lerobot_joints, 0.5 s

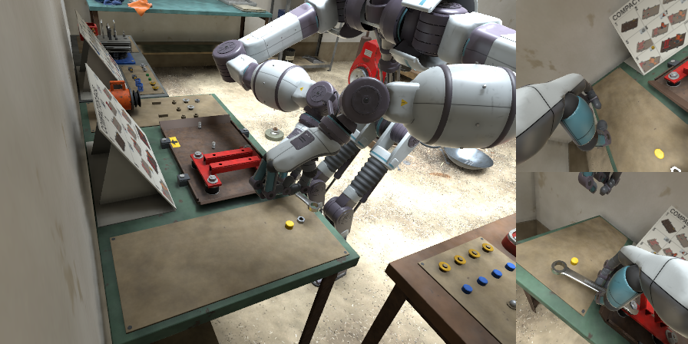R joints 89 7 -92 114 26 -96 92, 511 249 59, -1 4 -100, 98 19 0, 14, tips 22 40 153, 34 75 154, 9 75 154. L joints 108 83 -91 119 61 -52 41, 649 417 175, 0 0 -100, -100 9 0, 16, tips 24 -33 133, 26 -84 135, 9 -54 93. Torso joints 452. Base. Camera 978 856 608, -42 -70 -57, -89 44 12
{"right_j1.pos": 88.9, "right_j2.pos": 7.0, "right_j3.pos": -92.2, "right_j4.pos": 114.0, "right_j5.pos": 26.0, "right_j6.pos": -96.0, "right_j7.pos": 91.7, "right_grip.pos": 12, "right_thumb_x.pos": 21.8, "right_thumb_y.pos": 40.0, "right_thumb_z.pos": 153.1, "right_index_x.pos": 34.1, "right_index_y.pos": 74.5, "right_index_z.pos": 153.6, "right_middle_x.pos": 9.1, "right_middle_y.pos": 75.0, "right_middle_z.pos": 153.8, "left_j1.pos": 108.2, "left_j2.pos": 82.9, "left_j3.pos": -91.4, "left_j4.pos": 119.3, "left_j5.pos": 61.0, "left_j6.pos": -52.1, "left_j7.pos": 41.5, "left_grip.pos": 14, "left_thumb_x.pos": 24.1, "left_thumb_y.pos": -32.6, "left_thumb_z.pos": 132.9, "left_index_x.pos": 25.9, "left_index_y.pos": -84.0, "left_index_z.pos": 135.1, "left_middle_x.pos": 8.5, "left_middle_y.pos": -54.1, "left_middle_z.pos": 92.7, "t1.pos": 452.3, "forward.pos": 0.0, "left.pos": 0.0, "turn_left.pos": 0.0}

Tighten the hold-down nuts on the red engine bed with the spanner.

{"right_j1.pos": 88.4, "right_j2.pos": 4.7, "right_j3.pos": -92.1, "right_j4.pos": 113.0, "right_j5.pos": 25.8, "right_j6.pos": -97.1, "right_j7.pos": 92.0, "right_grip.pos": 0, "right_thumb_x.pos": 24.7, "right_thumb_y.pos": 63.0, "right_thumb_z.pos": 145.3, "right_index_x.pos": 31.9, "right_index_y.pos": 65.5, "right_index_z.pos": 151.4, "right_middle_x.pos": 8.5, "right_middle_y.pos": 66.2, "right_middle_z.pos": 149.9, "left_j1.pos": 108.3, "left_j2.pos": 82.9, "left_j3.pos": -91.4, "left_j4.pos": 119.3, "left_j5.pos": 61.0, "left_j6.pos": -52.1, "left_j7.pos": 41.5, "left_grip.pos": 13, "left_thumb_x.pos": 24.1, "left_thumb_y.pos": -32.4, "left_thumb_z.pos": 132.9, "left_index_x.pos": 26.0, "left_index_y.pos": -84.0, "left_index_z.pos": 135.0, "left_middle_x.pos": 8.5, "left_middle_y.pos": -53.9, "left_middle_z.pos": 92.2, "t1.pos": 452.3, "forward.pos": -0.1, "left.pos": 0.0, "turn_left.pos": 0.0}
